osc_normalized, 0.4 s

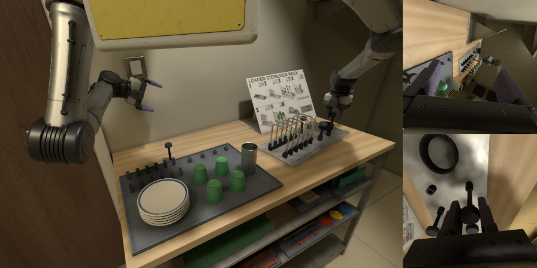R 535 -508 111, 0 0 -100, -59 -81 0, 30. L 277 248 266, 65 -61 -45, 24 -39 89, 94. Base. Camera -425 -152 474, 86 25 -45, 25 -97 -6

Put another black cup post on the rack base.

[0.000, -0.001, -0.060, -0.013, -0.004, -0.002, 0.45, 0.000, 0.000, 0.000, 0.000, 0.000, 0.000, -1.00, 0.000, 0.000, 0.000]
